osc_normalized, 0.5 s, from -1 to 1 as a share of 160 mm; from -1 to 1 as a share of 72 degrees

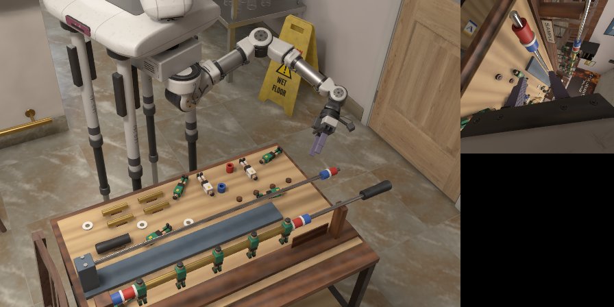R 718 174 173, 22 -83 -52, 51 -35 79, 46. Base. Camera 1338 -1047 1371, -47 57 -68, 75 66 4

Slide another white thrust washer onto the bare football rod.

[-0.411, -0.761, -0.033, 0.150, -0.388, -0.322, 0.17, 0.000, 0.000, 0.000]
